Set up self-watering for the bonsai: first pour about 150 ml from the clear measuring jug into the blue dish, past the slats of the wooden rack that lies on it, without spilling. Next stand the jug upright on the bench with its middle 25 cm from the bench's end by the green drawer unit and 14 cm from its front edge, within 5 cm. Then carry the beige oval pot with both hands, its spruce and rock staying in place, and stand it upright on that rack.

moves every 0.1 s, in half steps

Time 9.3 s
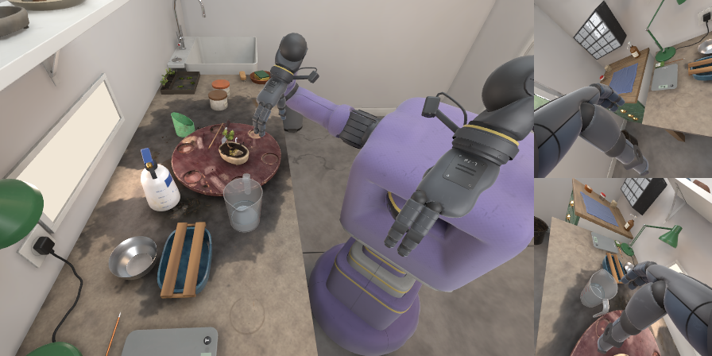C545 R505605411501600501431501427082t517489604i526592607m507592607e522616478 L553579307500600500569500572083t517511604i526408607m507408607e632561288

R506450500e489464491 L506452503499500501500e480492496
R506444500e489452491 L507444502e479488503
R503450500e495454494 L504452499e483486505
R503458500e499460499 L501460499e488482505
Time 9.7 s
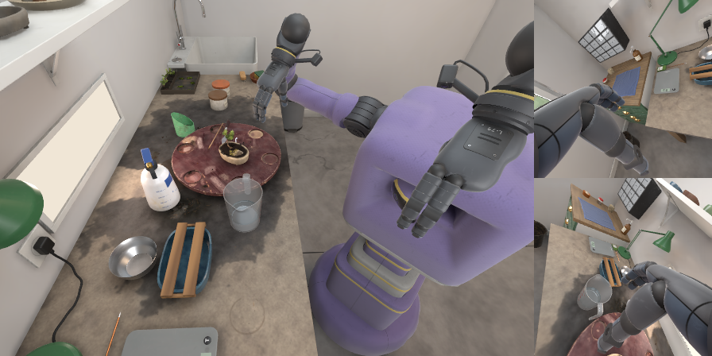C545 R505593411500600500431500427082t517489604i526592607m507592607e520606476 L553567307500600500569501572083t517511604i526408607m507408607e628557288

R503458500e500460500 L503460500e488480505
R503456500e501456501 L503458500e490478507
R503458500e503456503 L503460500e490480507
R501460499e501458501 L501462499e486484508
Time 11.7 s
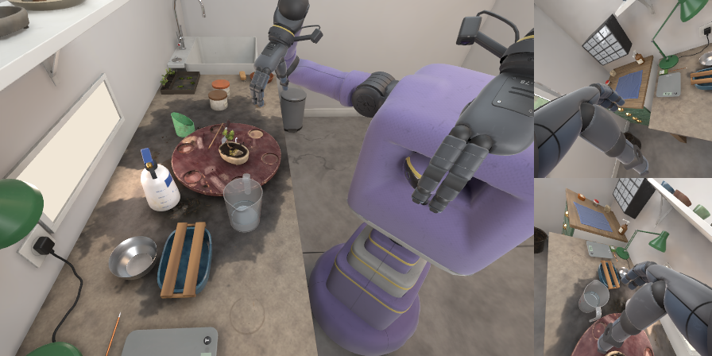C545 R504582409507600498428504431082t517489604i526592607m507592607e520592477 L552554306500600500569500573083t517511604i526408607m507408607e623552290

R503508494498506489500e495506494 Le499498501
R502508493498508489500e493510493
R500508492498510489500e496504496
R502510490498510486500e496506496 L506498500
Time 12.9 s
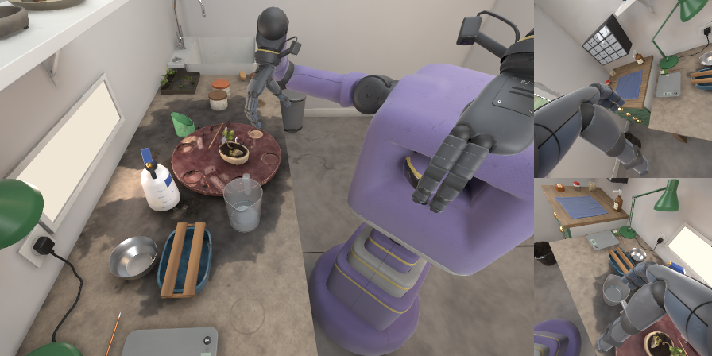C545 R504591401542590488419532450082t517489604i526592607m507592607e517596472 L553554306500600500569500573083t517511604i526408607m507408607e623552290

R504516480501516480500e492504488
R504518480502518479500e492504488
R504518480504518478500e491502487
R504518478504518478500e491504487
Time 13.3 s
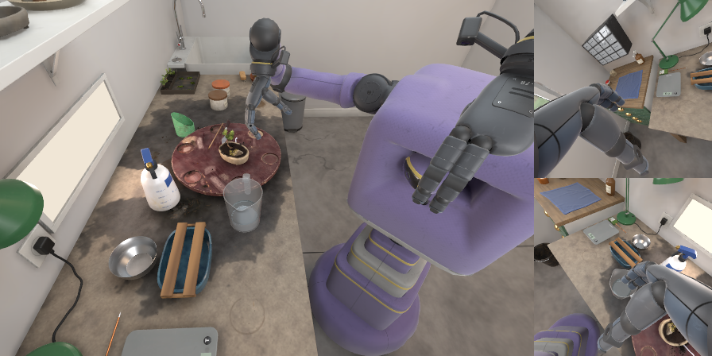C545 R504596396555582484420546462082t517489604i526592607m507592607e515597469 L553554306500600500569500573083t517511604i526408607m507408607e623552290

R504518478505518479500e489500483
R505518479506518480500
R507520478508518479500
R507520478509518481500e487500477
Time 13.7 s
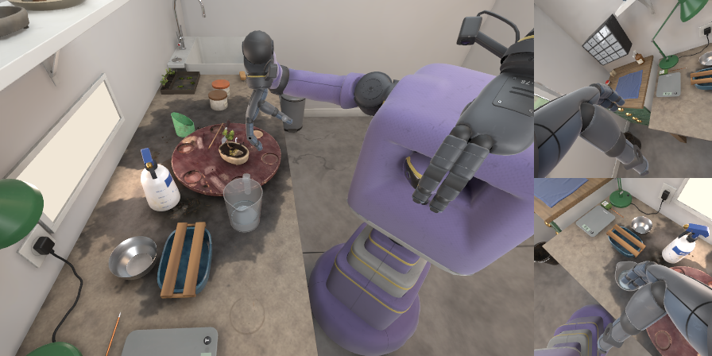C545 R505600390565573480424561476082t517489604i526592607m507592607e513598465 L553554306500600500569500573083t517511604i526408607m507408607e623552290

R505520476511520482500e489494483
R507518478512520484500e489496483
R505518479513520482500e487498477
R505520479515522484500e488496478
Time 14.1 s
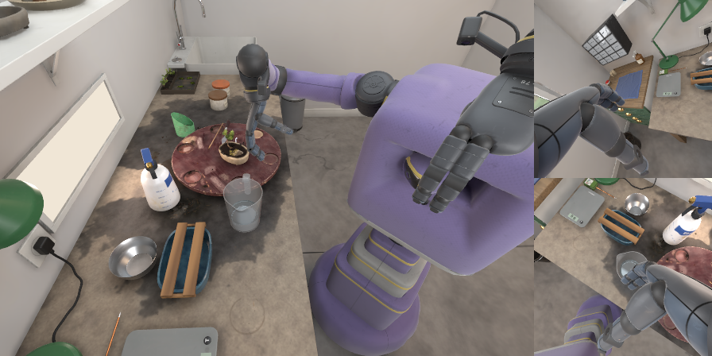C545 R506605385571566476431572494082t517489604i526592607m507592607e510596462 L553554306500600500569500573083t517511604i526408607m507408607e623552290

R505520479516522485500e488494478
R505518482518522487500e488490478
R505518485519522488500e489492480
R503518486517522489500e491490481
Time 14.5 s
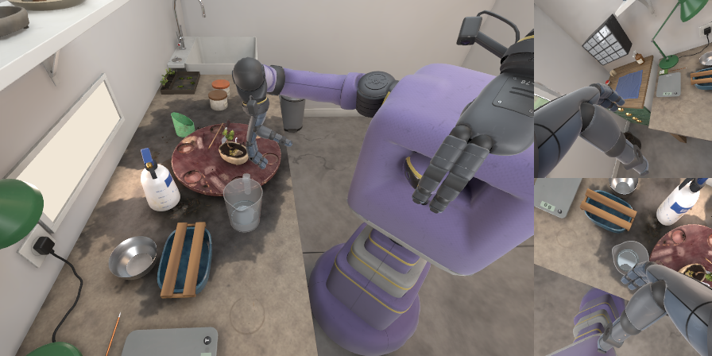C545 R506609381573562473439578516082t517489604i526592607m507592607e508594457 L553554306500600500569500573083t517511604i526408607m507408607e623552290

R502520487519524491500e491488481
R502518490520524492500e491488481
R500516492521524494500e492486483
R499516496521524497500e494484484
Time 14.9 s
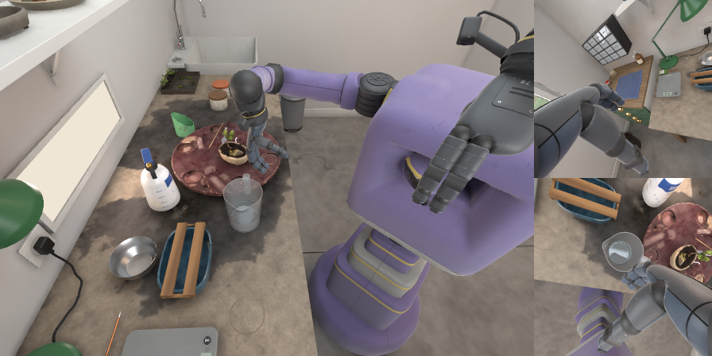C545 R505614379571563469449577539082t517489604i526592607m507592607e507591454 L553554306500600500569500573083t517511604i526408607m507408607e623552290

R499516499520524498500e495482486
R497516500520526498500e495482486
R494514503521526499500e495480486
R493512504523526501500e495480486
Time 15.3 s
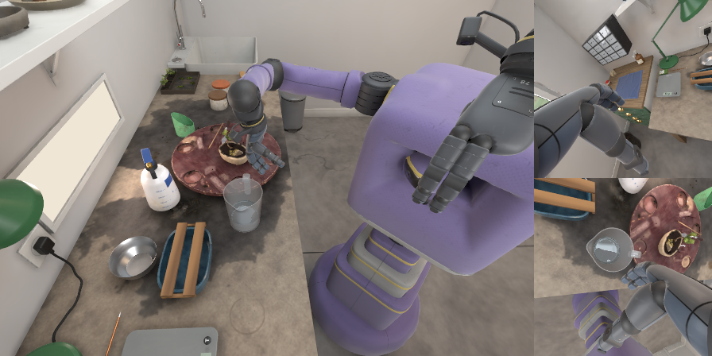C545 R503618379565568466459569560082t517489604i526592607m507592607e506587452 L553554306500600500569500573083t517511604i526408607m507408607e623552290

R493510507521524502500e495480486
R493510510520524501500e496482487
R491510511518526502500e498480491
R490508512518524505500e498480491
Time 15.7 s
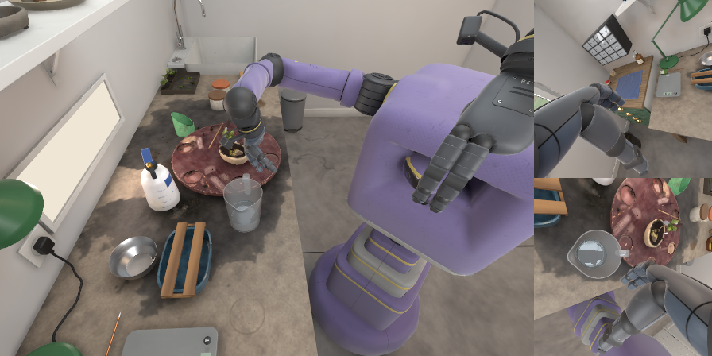C545 R501621381559573465470560574082t517489604i526592607m507592607e505583450 L553554306500600500569500573083t517511604i526408607m507408607e623552290

R489506515518524505500e500480492 Le497504500
R489504515518524505500e502482493
R491504517518522505500e502480493
R489504518517522506500e502482496
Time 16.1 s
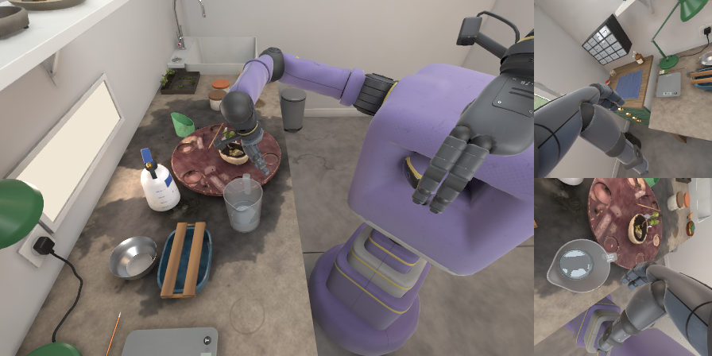C545 R497623385549581467484546587082t517489604i526592607m507592607e506579449 L553554306500600500569500573083t517511604i526408607m507408607e623552290

R489500518514520506500e502484496
R491500519514520506500e502484496
R491500519514520506500e502484496
R492500518513518505500e502484496
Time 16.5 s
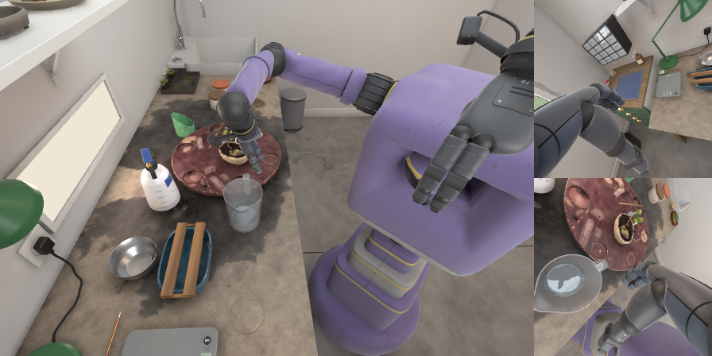C545 R494624389541586468495537593082t517489604i526592607m507592607e506575450 L553554306500600500569500573083t517511604i526408607m507408607e623552290

R494498517511516503500e502486496
R492498515510514505500e502488496
R494498514510512505500e502488496
R495496513507512505500e501492499
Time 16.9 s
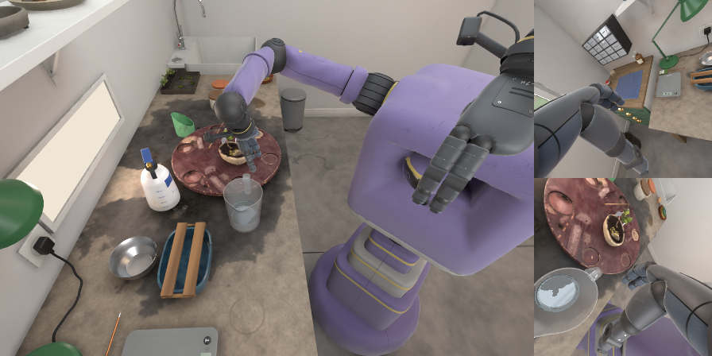C545 R492624392534590471505529596082t517489604i526592607m507592607e507572450 L553554306500600500569500573083t517511604i526408607m507408607e623552290

R498496513507510505500e501492499
R498498513506508503500e500494497
R498496507504506502500e499494493
R500498506504506502500
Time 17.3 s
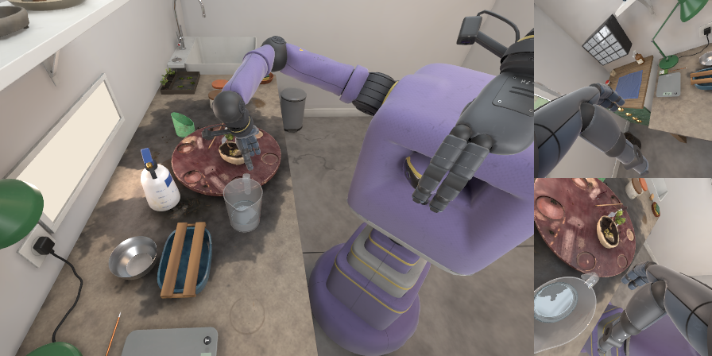C545 R491624394531591472510526596082t517489604i526592607m507592607e507571450 L553554306500600500569500573083t517511604i526408607m507408607e623552290

R501498504
hold
hold
R503496500
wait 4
R506494500
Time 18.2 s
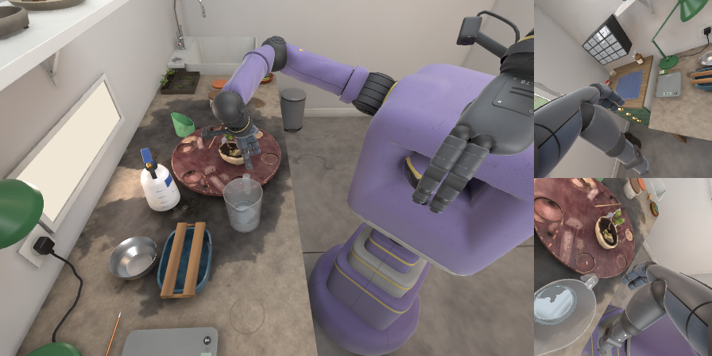C545 R490624395530592473511525596082t517489604i526592607m507592607e507571450 L553554306500600500569500573083t517511604i526408607m507408607e623552290

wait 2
R504496502
hold
R503498500t500503501i500497500m500497500
R497512506504500499500t500504501i500495500m500495500
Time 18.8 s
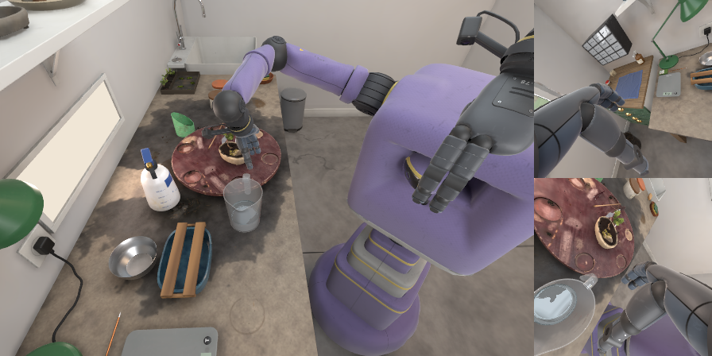C545 R491624395530592473511525596082t517489604i526592607m507592607e508571450 L553554306500600500569500573083t517511604i526408607m507408607e623552290

R489530515510498496500t500504501i500495500m500495500
R482546522513494493500t500504501i500496500m500496500
R481552523514494492500t500506501m500499500
R481552520513494493500t500501500m500499500
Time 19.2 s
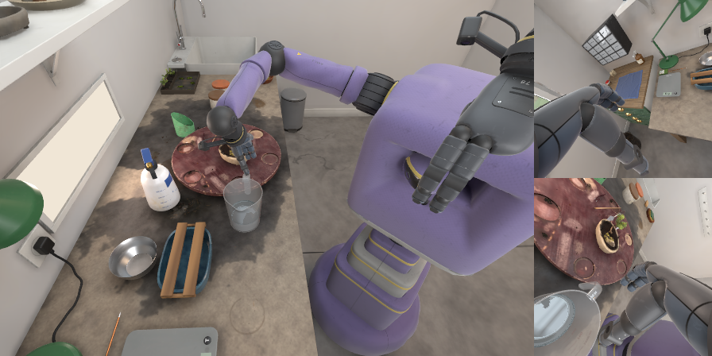C545 R487632399534592481510517598077t517494606i526586607m507586607e506574447 L553554306500600500569500573083t517511604i526408607m507408607e623552290

R485552516509496495500e490510471
R494548511506498497500
R500542506t500499500
R501538501
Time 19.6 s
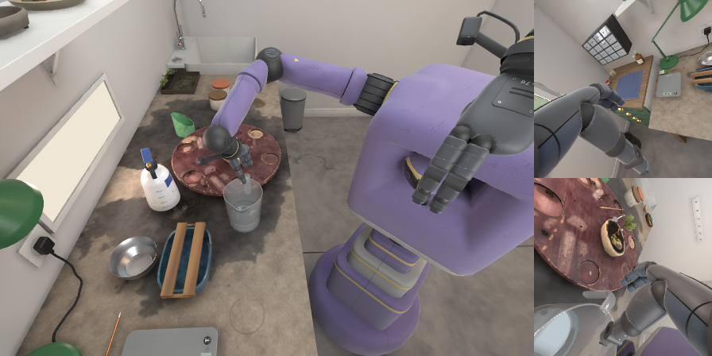C545 R484645402538592488508510599075t517495606i526586607m507586607e504576443 L553554306500600500569500573083t517511604i526408607m507408607e623552290

R503536500
R503534500e495522491 Le499500501
R503532500e496524493
R503520500
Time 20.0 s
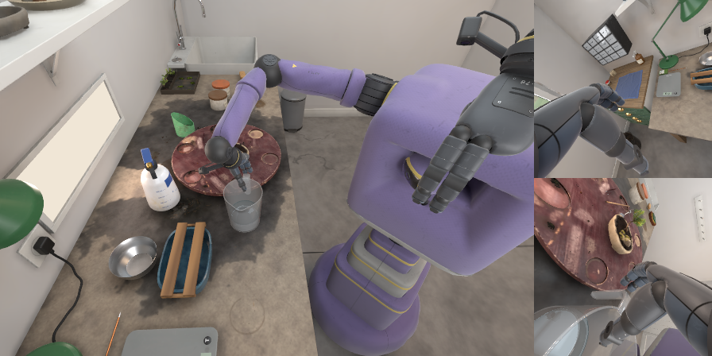C545 R484653402538592487508510599075t517495606i526586607m507586607e503581442 L553554306500600500569500573083t517511604i526408607m507408607e623552290

R503504500
hold
hold
Rt500505500i500495500m500495500
hold
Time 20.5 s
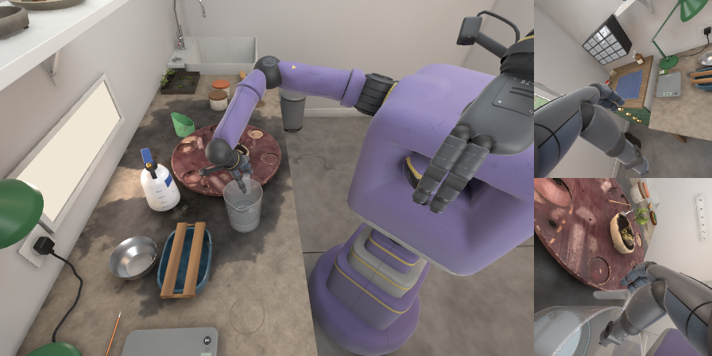C545 R484654402538592487508511599073t517496606i526585607m507585607e503581442 L553554306500600500569500573083t517511604i526408607m507408607e623552290

Ri500495500m500495500
Rt500504500i500495500m500495500
Rt500504500i500495500m500495500
Rt500504500i500495500m500495500
